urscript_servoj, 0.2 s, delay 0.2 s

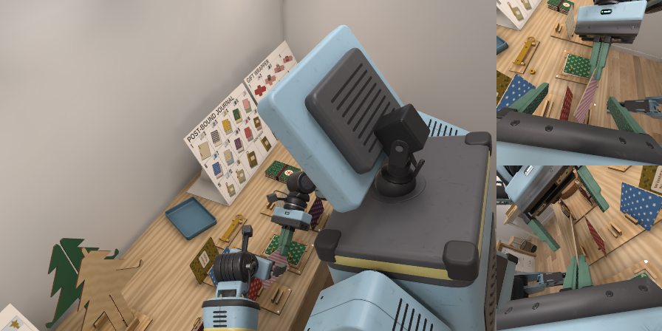R joints 32 40 -33 123 84 -68 -20, 338 -77 116, -4 83 -56, 90 -22 -39, 1. L joints 52 27 -51 120 -114 74 -23, 367 -15 130, 0 -70 -71, -100 0 1, 110. Torso joints 472. Base. Camera 21 598 1056, 40 -66 -64, -89 -46 -7
servoj([0.5611, 0.7016, -0.5717, 2.1534, 1.4603, -1.1809, -0.3442]) # right
rq_move(253) # right
servoj([0.9106, 0.4758, -0.8917, 2.0869, -1.9904, 1.2857, -0.3999]) # left
rq_move(0) # left
set_torso([0.472])
set_base([0.000, 0.000, 0.0000])

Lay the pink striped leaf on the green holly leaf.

servoj([0.1807, 0.8010, -0.2957, 2.2578, 1.6094, -0.9061, -0.2025]) # right
rq_move(255) # right
servoj([0.9124, 0.4757, -0.8912, 2.0885, -1.9907, 1.2872, -0.3983]) # left
set_base([0.000, 0.000, 0.0004])
